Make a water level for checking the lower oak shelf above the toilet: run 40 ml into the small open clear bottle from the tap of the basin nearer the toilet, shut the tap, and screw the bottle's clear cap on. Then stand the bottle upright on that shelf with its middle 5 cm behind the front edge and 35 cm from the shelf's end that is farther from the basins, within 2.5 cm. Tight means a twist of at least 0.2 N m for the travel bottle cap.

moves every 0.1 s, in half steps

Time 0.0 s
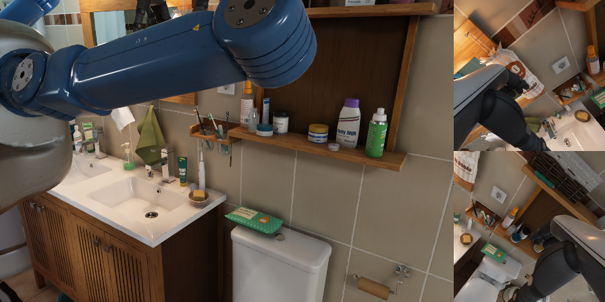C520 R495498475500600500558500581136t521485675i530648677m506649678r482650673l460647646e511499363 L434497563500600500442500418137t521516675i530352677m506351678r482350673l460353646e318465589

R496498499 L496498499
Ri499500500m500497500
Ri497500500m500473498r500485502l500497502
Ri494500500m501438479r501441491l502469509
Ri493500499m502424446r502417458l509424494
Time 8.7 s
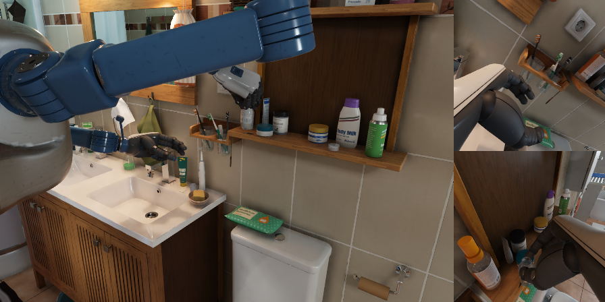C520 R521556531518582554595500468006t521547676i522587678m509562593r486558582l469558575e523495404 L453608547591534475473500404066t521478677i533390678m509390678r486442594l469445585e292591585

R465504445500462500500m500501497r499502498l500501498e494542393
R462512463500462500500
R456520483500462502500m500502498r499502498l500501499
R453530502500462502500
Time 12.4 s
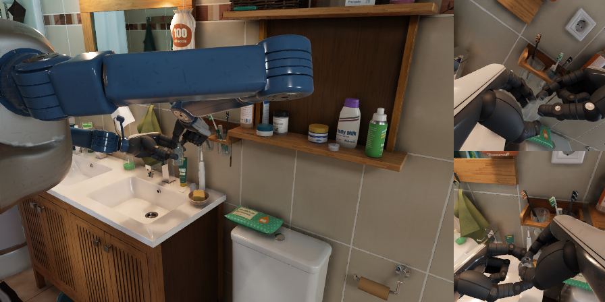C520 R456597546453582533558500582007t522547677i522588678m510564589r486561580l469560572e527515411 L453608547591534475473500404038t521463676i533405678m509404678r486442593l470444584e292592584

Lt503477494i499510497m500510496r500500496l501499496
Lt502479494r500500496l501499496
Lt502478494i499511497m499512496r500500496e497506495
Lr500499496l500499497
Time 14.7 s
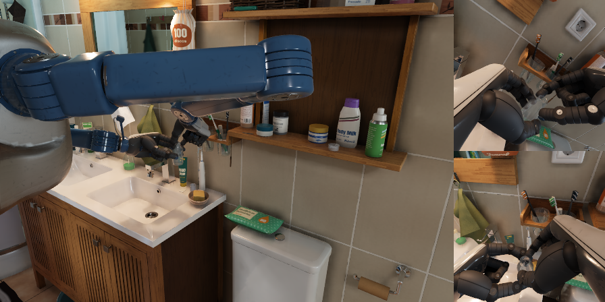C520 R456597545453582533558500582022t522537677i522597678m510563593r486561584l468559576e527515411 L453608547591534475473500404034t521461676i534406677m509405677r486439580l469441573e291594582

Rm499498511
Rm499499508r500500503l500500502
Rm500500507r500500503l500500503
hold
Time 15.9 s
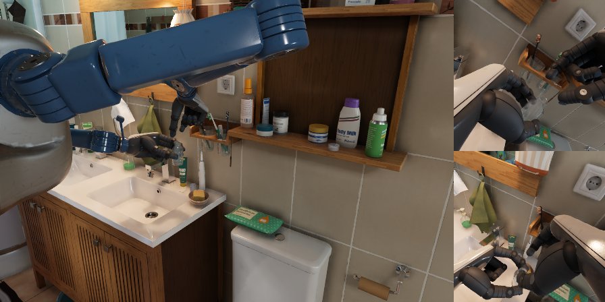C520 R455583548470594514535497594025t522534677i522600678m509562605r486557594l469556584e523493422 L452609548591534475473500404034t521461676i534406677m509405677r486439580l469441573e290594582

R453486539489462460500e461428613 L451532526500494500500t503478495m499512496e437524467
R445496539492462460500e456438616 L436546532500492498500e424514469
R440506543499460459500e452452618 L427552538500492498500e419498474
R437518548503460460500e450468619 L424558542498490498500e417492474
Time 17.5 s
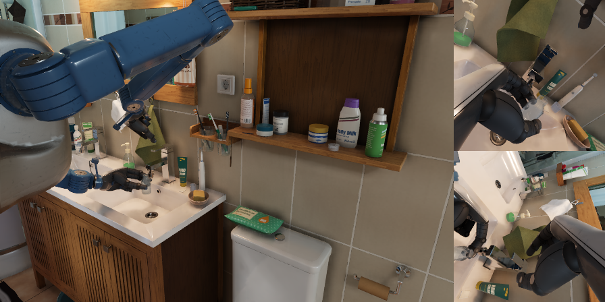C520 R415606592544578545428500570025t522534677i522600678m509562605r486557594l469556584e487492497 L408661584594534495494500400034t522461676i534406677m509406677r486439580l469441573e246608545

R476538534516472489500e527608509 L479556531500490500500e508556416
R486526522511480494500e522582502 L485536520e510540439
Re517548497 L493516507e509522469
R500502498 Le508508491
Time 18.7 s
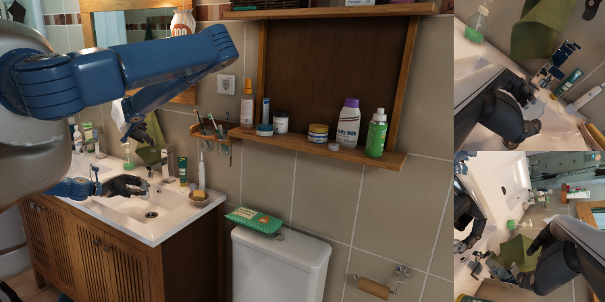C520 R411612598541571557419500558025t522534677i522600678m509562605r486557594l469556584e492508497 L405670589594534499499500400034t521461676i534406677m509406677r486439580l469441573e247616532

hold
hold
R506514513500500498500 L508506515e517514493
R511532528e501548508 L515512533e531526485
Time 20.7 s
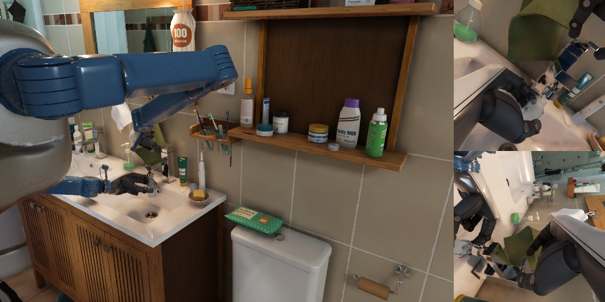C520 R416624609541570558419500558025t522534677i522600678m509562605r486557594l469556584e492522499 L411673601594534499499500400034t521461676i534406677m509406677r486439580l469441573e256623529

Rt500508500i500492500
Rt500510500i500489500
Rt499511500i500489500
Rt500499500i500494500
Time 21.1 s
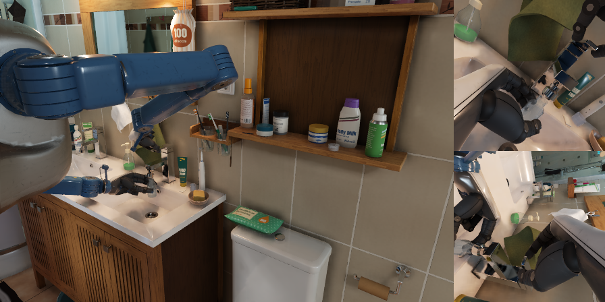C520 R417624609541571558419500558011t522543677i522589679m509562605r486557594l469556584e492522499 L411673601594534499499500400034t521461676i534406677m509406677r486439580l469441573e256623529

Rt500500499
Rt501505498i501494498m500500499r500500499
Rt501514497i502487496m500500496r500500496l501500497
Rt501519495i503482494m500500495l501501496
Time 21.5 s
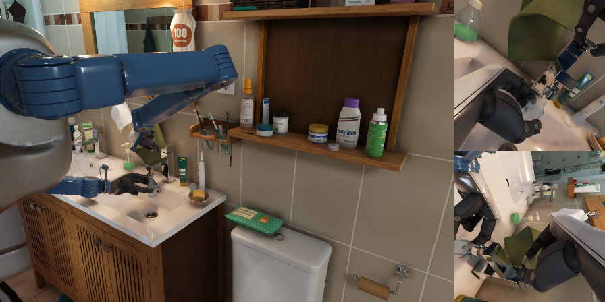C520 R416624609541570558419500558008t522545676i522586678m509562604r486557592l470556583e492522499 L410673601594534499499500400034t521461676i534406677m509406677r486439580l469441573e256623529

Rm500500495r500500496
Rt501518495i503482494m500500496r500500496l501501496
Rm500500496r500500496
Rm500500496r500501496l501501497
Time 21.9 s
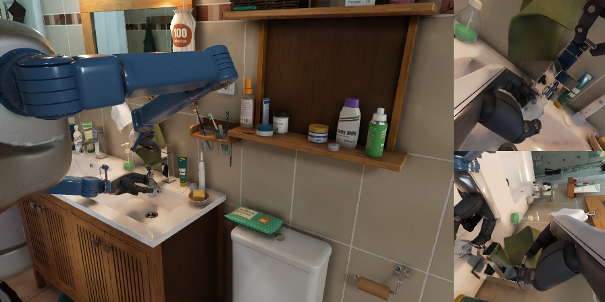C520 R417624609541570558419500558007t522546676i523585678m509562598r486557587l470557578e492522499 L411673601594534499499500400034t521461676i534406677m509406677r486439580l469441573e256623529

Rm500500496r500501496l500501497
Rm500500496r500501496l500501497
Rm500500496r499501496l500501497
Rm500500496l500501497
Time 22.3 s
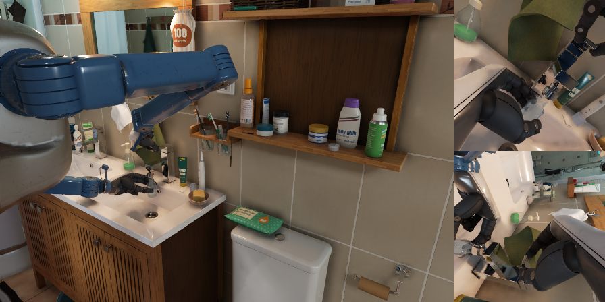C520 R417624609541570558419500558007t522546676i523585678m509563593r486558583l470558575e492522499 L411673601594534499499500400034t521461676i534406677m509406677r486439580l469441573e256623529

R499498496m500501497r499502498
hold
R499496496
Rm500501499r500502499 Lt500478494i498510498
hold
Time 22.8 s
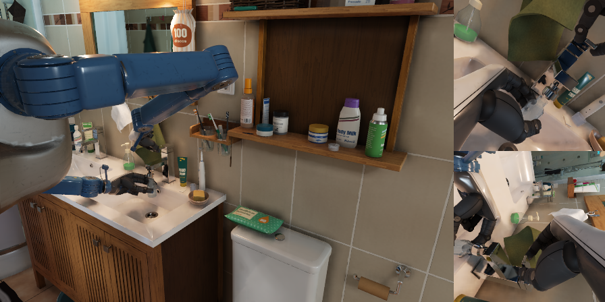C520 R417624609541570558419500558007t522546676i523585678m509564590r486560580l469559572e492522499 L411673601594534499499500400034t521461676i534406677m509406677r486439580l469441573e256623529

hold
R499490496
R499486496
R499486496
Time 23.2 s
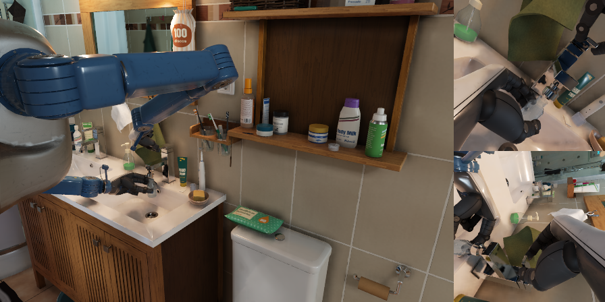C520 R417623609541570558419500558008t522546676i523585678m509565589r486561580l469559572e492521499 L411673601594534499499500400034t520461676i533406678m509405678r486439580l469441573e256623529

hold
hold
hold
hold
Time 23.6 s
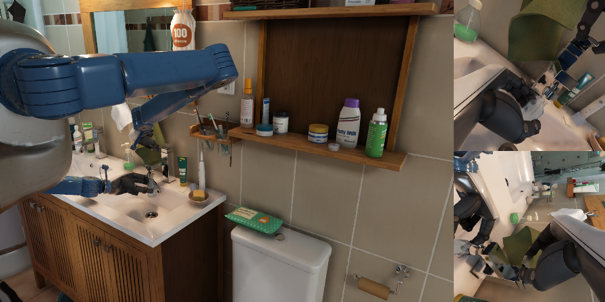C520 R417623609541571558419500558008t522546676i523585678m509565589r486561580l469559572e492521499 L411673601594534499499500400034t520461676i533406678m509405678r486439580l469441573e256623529

hold
Rt502519494
hold
hold
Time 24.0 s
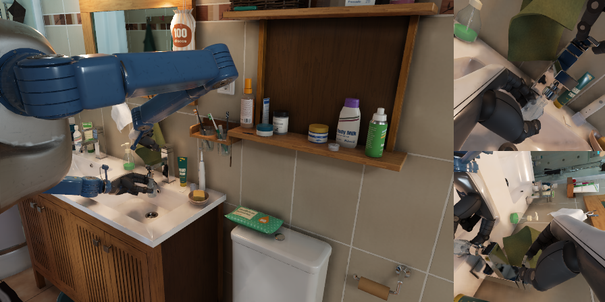C520 R417623609541571558419500558008t522546676i523585678m509565589r486561580l469559572e492521499 L411673601594534499499500400034t520461676i533406678m508405678r486439580l469441573e256623529

hold
hold
hold
hold
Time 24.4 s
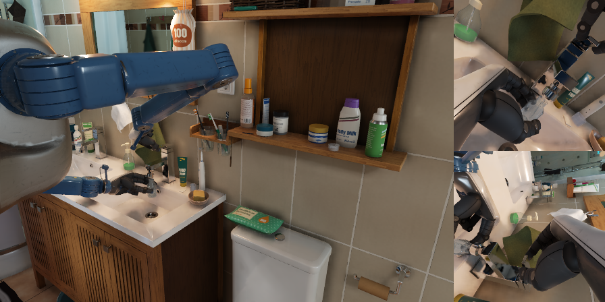C520 R417623609541571558419500558008t522546676i523585678m509565589r486561580l469559572e492521499 L411673601594534499499500400034t520461676i533406678m508405678r486439580l469441573e256623529

hold
hold
hold
hold
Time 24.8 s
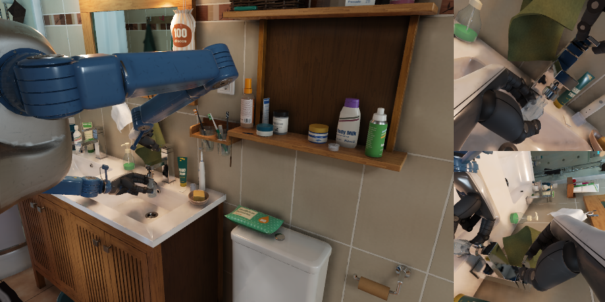C520 R417623609541571558419500558008t522546676i523585678m509565589r486561580l469559572e492521499 L411673601594534499499500400034t520461676i533406678m508405678r486439580l469441573e256623529

hold
hold
hold
hold
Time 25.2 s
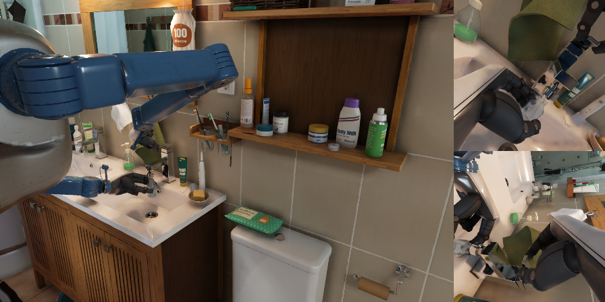C520 R417623609541571558419500558008t522546676i523585678m509565589r486561580l469559572e492521499 L411673601594534499499500400034t520461676i533406678m508405678r486439580l469441573e256623529

hold
hold
hold
hold
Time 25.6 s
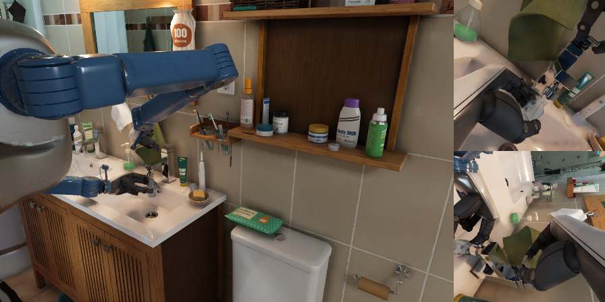C520 R417623609541571558419500558008t522546676i523585678m509565589r486561580l469559572e492521499 L411673601594534499499500400034t520461676i533406678m508405678r486439580l469441573e256623529

hold
Lt502478494m500512495
hold
hold
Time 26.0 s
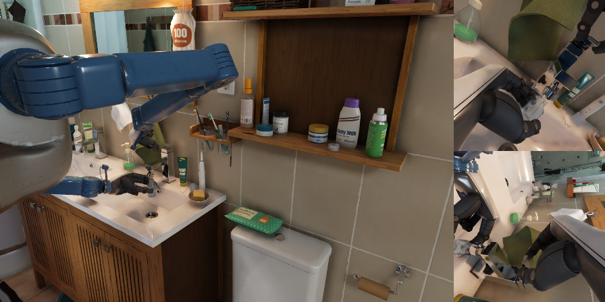C520 R417623609541571558419500558008t522546676i523585678m509565589r486561580l469559572e492521499 L411673601594534499499500400034t520461676i533406678m509405677r486439580l469441573e256623529

hold
hold
hold
hold
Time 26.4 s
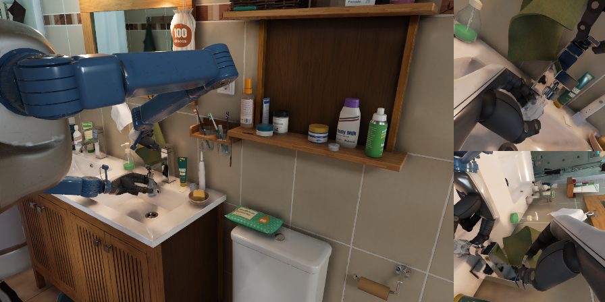C520 R417623609541571558419500558008t522546676i523585678m509565589r486561580l469559572e492521499 L411673601594534499499500400034t520461676i533406678m509405677r486439580l469441573e256623529

hold
hold
hold
hold
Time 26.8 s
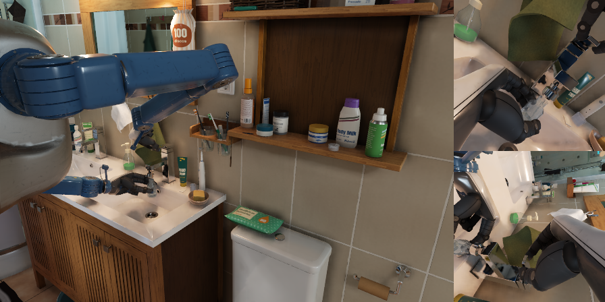C520 R417623609541571558419500558008t522546676i523585678m509565589r486561580l469559572e492521499 L411673601594534499499500400034t520461676i533406678m509405677r486439580l469441573e256623529

hold
hold
hold
hold
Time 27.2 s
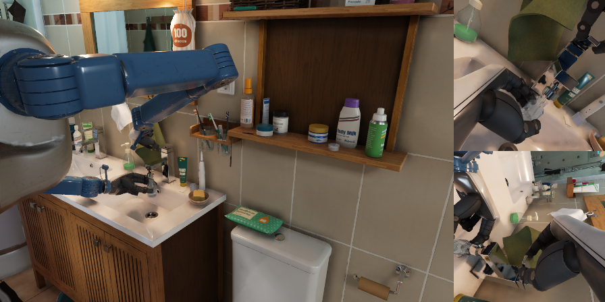C520 R417623609541571558419500558008t522546676i523585678m509565589r486561580l469559572e492521499 L411673601594534499499500400034t520461676i533406678m509405677r486439580l469441573e256623529

hold
hold
hold
hold
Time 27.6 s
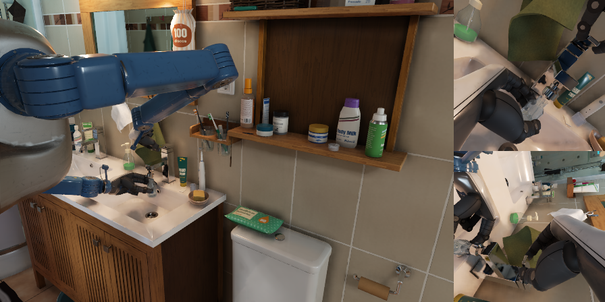C520 R417623609541571558419500558008t522546676i523585678m509565589r486561580l469559572e492521499 L411673601594534499499500400034t520461676i533406678m509405677r486439580l469441573e256623529

hold
hold
Lt503478494i499510497
hold
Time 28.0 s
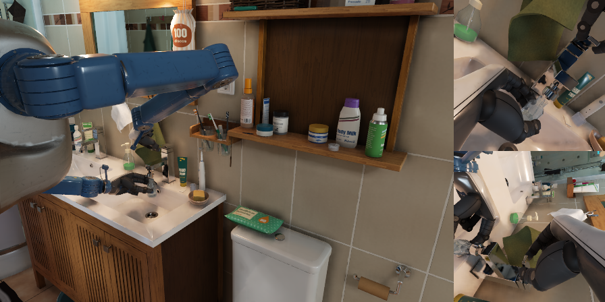C520 R417623609541571558419500558008t522546676i523585678m509565589r486561580l469559572e492521499 L411673601594534499499500400034t521461676i533406678m509406677r486439580l469441573e256623529

hold
hold
hold
hold
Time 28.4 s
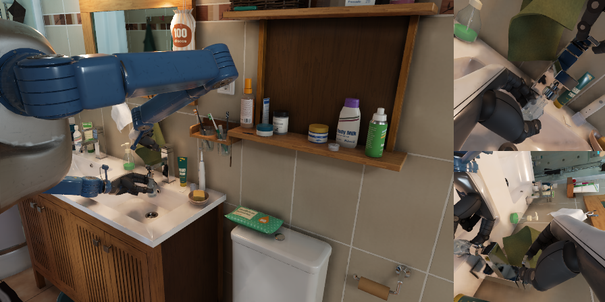C520 R417623609541571558419500558008t522546676i523585678m509565589r486561580l469559572e492521499 L411673601594534499499500400034t521461676i533407677m509406677r486439580l469441573e256623529

hold
hold
hold
hold
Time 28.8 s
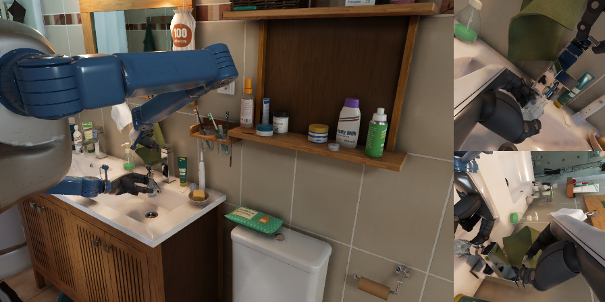C520 R417623609541571558419500558008t522546676i523585678m509565589r486561580l469559572e492521499 L411673601594534499499500400034t521461676i533407677m509406677r486439580l469441573e256623529

hold
hold
R497496495
R497504495t503519494i502483494
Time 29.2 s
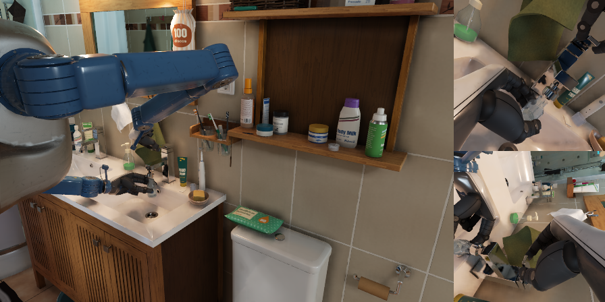C520 R417623609541571558419500558008t522546676i523585678m509565589r486561580l469559572e492521499 L411673601594534499499500400034t521461676i533407677m509406677r486439580l469441573e256623529

R499510494
R499510494
hold
hold
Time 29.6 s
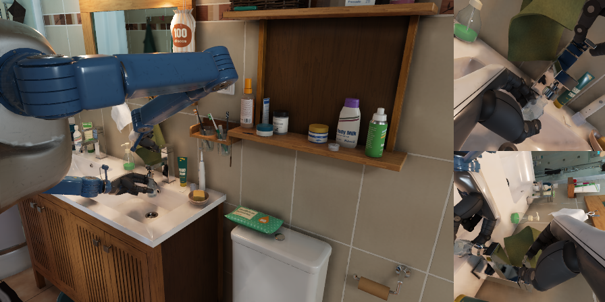C520 R416624609541570558419500558007t522546676i522586678m509565589r486561580l469559572e492523499 L411673601594534499499500400034t521461676i533407677m509406677r486439580l469441573e256623529

hold
hold
hold
hold
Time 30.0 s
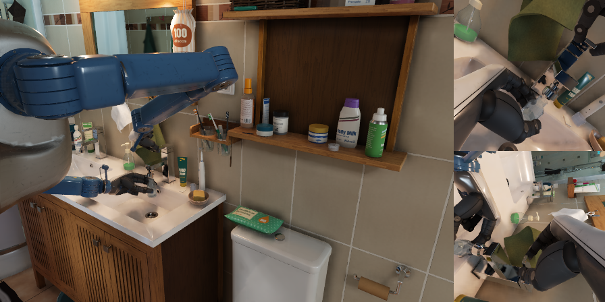C520 R416625609541570558419500558007t522546676i522586678m509565589r486561580l469559572e492523499 L411673601594534499499500400034t521461676i533407677m509406677r486439580l469441573e256623529

R501498496
hold
hold
hold
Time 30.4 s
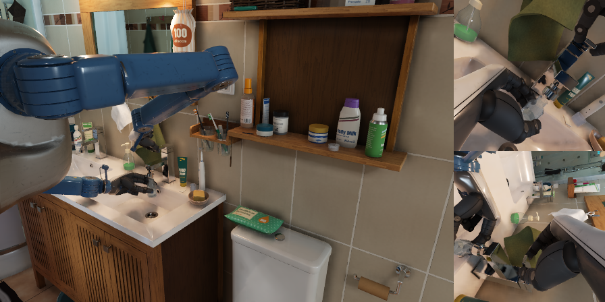C520 R416624609541570558419500558007t522546676i522586678m509565589r486561580l469559572e492523499 L411673601594534499499500400034t521461676i533407677m509406677r486439580l469441573e256623529

R501498496
hold
hold
hold
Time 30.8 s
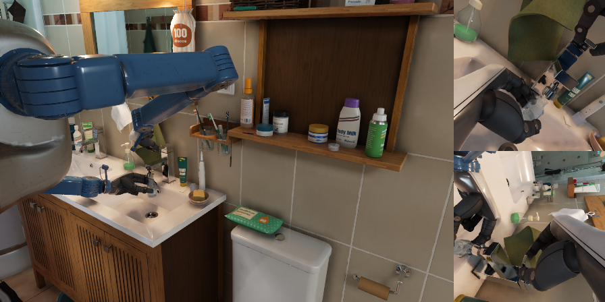C520 R417624609541570558419500558007t522546676i522586678m509565589r486561580l469559572e492523499 L411673601594534499499500400034t521461676i533407677m509406677r486439580l469441573e256623529

Rt502515495i502485495
Rt501506498i501494498
Rt500499500i500501500r501500500l499500500
hold
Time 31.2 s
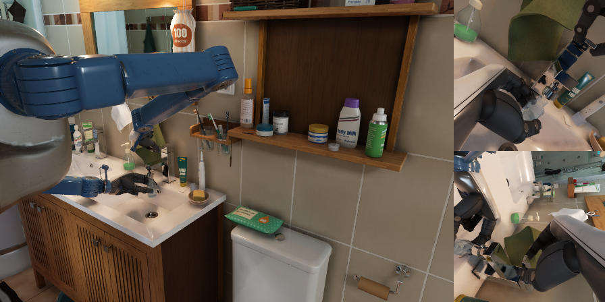C520 R417624609541570558419500558008t522546676i522587678m509565589r486561580l469559572e492523499 L411673601594534499499500400034t521461676i533407677m509406677r486439580l469441573e256623529

Rt500499500
Ri500501500r499500500l501500500
Rt500498500i499502500
Rt500494500i499506499m500500503r499499502l501500502
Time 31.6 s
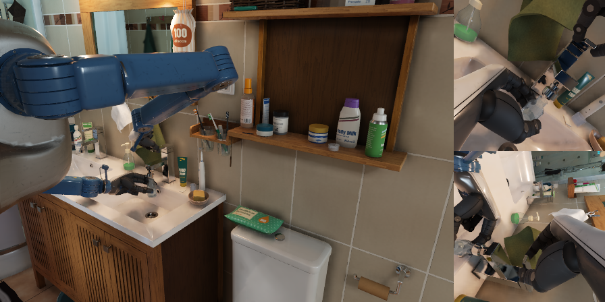C520 R417625609541571558419500558011t521544676i522589678m509565589r486561580l468559572e492523499 L411673601594534499499500400034t521461676i533407677m509406677r486439580l469441573e256623529

R500496498m500498506l500500504
Rt500497500i500504500m499498511r500497508l501498505
R499496496m499499505r500498505l501497508 L499498496
R492486485m500500503r500499504 L487498484e494506477
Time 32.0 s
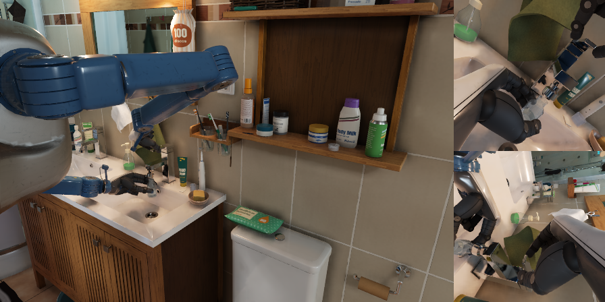C520 R416624609541571558419500558018t521539676i522595678m509562598r486558586l469557578e492523499 L410673601594534499499500400034t521461676i533407677m509406677r486439580l469441573e256623529

R483470471m500500503r500500503l500500504 L469496466e483512444
R476458462m500501505l501500503 L459496457e478514423
R474458461m500500503r500500503 L459496457e483514420
R484470475m500500503r500500503 L475498469e493512442
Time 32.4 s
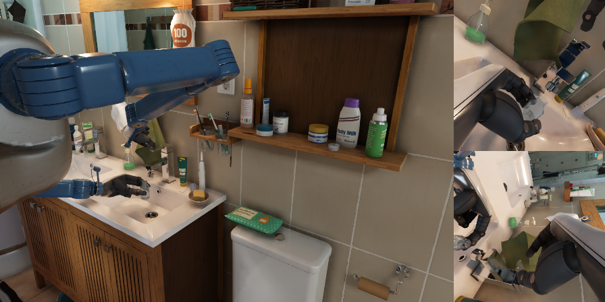C520 R412617602541570558419500558018t521539676i522595678m509563602r486558590l469556583e493518498 L403672593594534498498500400034t521461676i533407677m509406677r486439580l469441573e250625515

Rm500500503r500500503l501499501 L490500488
hold
R502500500m500500502r500499502
L502496498
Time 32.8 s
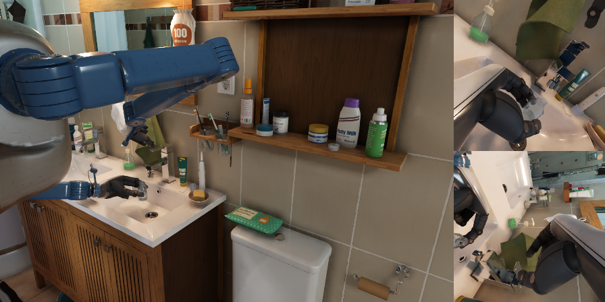C520 R411616602541571558419500558018t521539676i522595678m509562605r486558593l470555585e493517498 L402673592594534499499500400034t521461676i533407677m509406677r486439580l469441573e250626511

hold
hold
R499494494
hold
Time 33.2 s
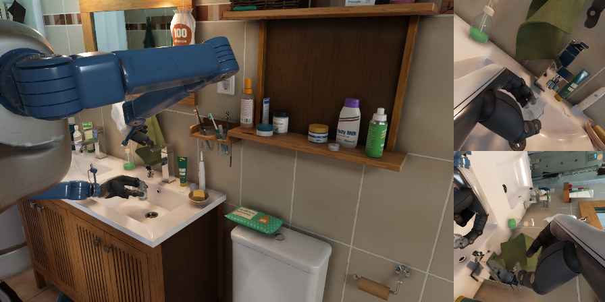C520 R411616601541570558419500558018t521539676i522595678m509562605r486557594l470555585e493516498 L402673592594534499499500400034t521461676i533407677m509406677r486439580l469441573e250626511

hold
R500498498
hold
Rt500499501i500501501
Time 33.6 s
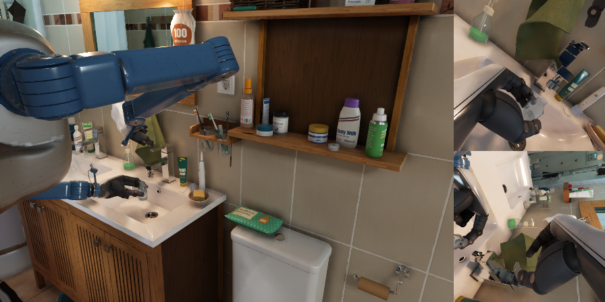C520 R411616601541571558419500558018t521539676i522595678m509562605r486557594l470555585e493516498 L402673592594534499499500400034t521461676i533407677m509406677r486439580l469441573e250626511

Rt500490503i501511503m499501508
Rt500472503i503528503m497513541 Lt501478494i499509498
Rt500461501i508538501m497549566 L498498498
Rt501462497i507540495m499577558
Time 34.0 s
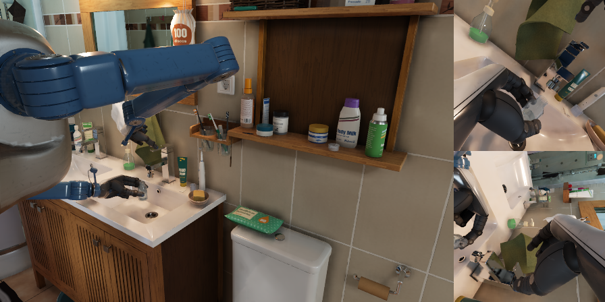C520 R411616601541570558419500558067t521512680i525624682m506577651r486557594l470555585e493516498 L402673592594534499499500400034t521461676i533406678m509406677r486439580l469441573e250626511

Rt500472495i508525495m502563527
Ri505512497m503539505
Rm502516499
hold
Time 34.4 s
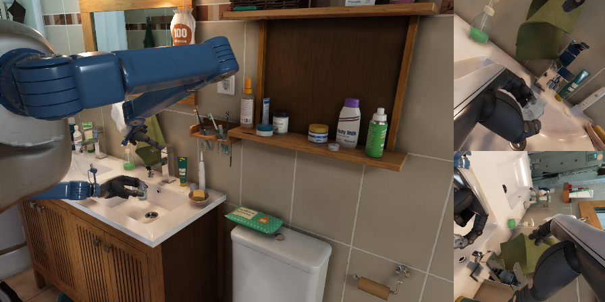C520 R411616601541571558419500558136t521485675i533649677m509646678r486557594l470555585e492516498 L401673592594534499499500400034t521461676i533406678m509406677r486439580l469441573e250626511

hold
Rm500501500
hold
R503496494t500508502i500498501m500497501
